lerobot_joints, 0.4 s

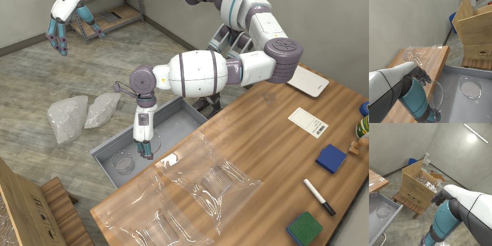R joints 141 18 -78 82 -111 92 -118, 853 67 1143, 0 0 -100, 100 0 0, 119, tips 21 -14 152, 30 130 154, 6 130 155. L joints -45 127 80 91 66 -87 88, 852 385 876, -10 -9 -99, -64 -76 13, 86, tips 21 -8 154, 30 -115 157, 5 -114 154. Torso joints 284. Camera 1011 771 1544, -39 -43 -81, -75 67 1
{"right_j1.pos": 141.2, "right_j2.pos": 18.1, "right_j3.pos": -78.2, "right_j4.pos": 82.1, "right_j5.pos": -111.1, "right_j6.pos": 91.6, "right_j7.pos": -118.5, "right_grip.pos": 100, "right_thumb_x.pos": 21.3, "right_thumb_y.pos": -13.6, "right_thumb_z.pos": 151.9, "right_index_x.pos": 30.0, "right_index_y.pos": 129.6, "right_index_z.pos": 153.6, "right_middle_x.pos": 5.7, "right_middle_y.pos": 130.3, "right_middle_z.pos": 154.5, "left_j1.pos": -45.5, "left_j2.pos": 127.2, "left_j3.pos": 80.2, "left_j4.pos": 90.9, "left_j5.pos": 65.8, "left_j6.pos": -86.8, "left_j7.pos": 88.4, "left_grip.pos": 72, "left_thumb_x.pos": 20.8, "left_thumb_y.pos": -8.1, "left_thumb_z.pos": 153.5, "left_index_x.pos": 29.6, "left_index_y.pos": -114.7, "left_index_z.pos": 156.7, "left_middle_x.pos": 5.3, "left_middle_y.pos": -114.4, "left_middle_z.pos": 154.2, "t1.pos": 284.1}

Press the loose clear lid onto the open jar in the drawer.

{"right_j1.pos": 141.5, "right_j2.pos": 18.0, "right_j3.pos": -78.0, "right_j4.pos": 81.8, "right_j5.pos": -111.0, "right_j6.pos": 91.8, "right_j7.pos": -118.7, "right_grip.pos": 100, "right_thumb_x.pos": 21.2, "right_thumb_y.pos": -13.5, "right_thumb_z.pos": 151.9, "right_index_x.pos": 30.0, "right_index_y.pos": 129.5, "right_index_z.pos": 153.6, "right_middle_x.pos": 5.7, "right_middle_y.pos": 130.2, "right_middle_z.pos": 154.5, "left_j1.pos": -48.5, "left_j2.pos": 138.1, "left_j3.pos": 80.5, "left_j4.pos": 76.6, "left_j5.pos": 67.8, "left_j6.pos": -81.3, "left_j7.pos": 83.2, "left_grip.pos": 60, "left_thumb_x.pos": 21.5, "left_thumb_y.pos": -44.3, "left_thumb_z.pos": 148.8, "left_index_x.pos": 28.8, "left_index_y.pos": -96.1, "left_index_z.pos": 157.8, "left_middle_x.pos": 6.3, "left_middle_y.pos": -95.2, "left_middle_z.pos": 152.3, "t1.pos": 280.1}
